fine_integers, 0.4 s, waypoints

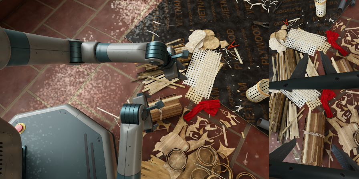R 471 185 149, 32 22 -92, 2 -97 -23, 128. L 655 320 197, 55 -1 -84, -12 -99 -7, 42. Camera 409 -15 941, 0 38 -92, 98 -20 -8
47060,18508,14868,-28706,272,-4688,12800,65497,31961,19732,-29730,2101,-8832,4199

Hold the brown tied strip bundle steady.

46691,19419,14347,-29074,-424,-5572,12800,66400,30677,19093,-30139,-880,-8068,3899
